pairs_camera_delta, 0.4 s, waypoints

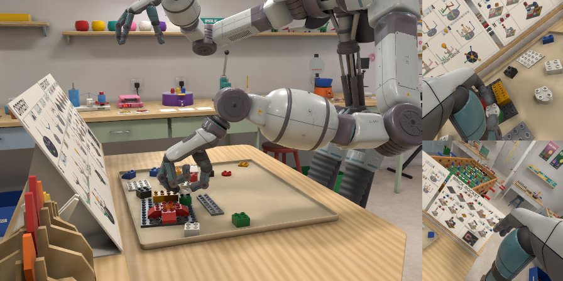R -247 -360 1434, 1 97 22, -90 10 -42, 119, tips 21 -14 152, 30 130 154, 6 130 155. L -66 130 1011, 1 97 23, 98 -5 17, 13, tips 24 -34 134, 26 -79 136, 8 -55 79. Camera 390, -1 -98 -22

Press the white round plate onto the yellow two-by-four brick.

R: position x=+0 y=+0 z=+0 thumb thumb_x=+0 thumb_y=+0 thumb_z=+0 index index_x=+0 index_y=+0 index_z=+0 middle middle_x=+0 middle_y=+0 middle_z=+0 | L: position x=-1 y=+2 z=-1 rotation rx=+12.3 ry=-0.9 rz=+2.0 grip=-13 thumb thumb_x=+0 thumb_y=-7 thumb_z=-3 index index_x=+1 index_y=+8 index_z=-3 middle middle_x=+0 middle_y=+0 middle_z=+0
